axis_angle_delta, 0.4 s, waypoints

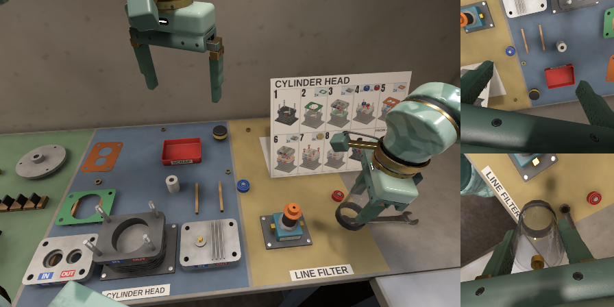R 430 -141 191, 0 0 -100, 99 12 0, 54. L 422 212 382, 0 0 -100, 0 100 0, 110. Base. Head 19 47. Camera 125 25 584, 65 22 -73, 33 -95 0

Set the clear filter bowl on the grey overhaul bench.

right position: 0.0 -0.7 -9.9; rotation: 0.00 0.00 -1.00 47.2; gripper: 4.4
left position: 0.0 0.1 0.0
base: 0.0 0.0 0.0
head: -0.1 -0.1
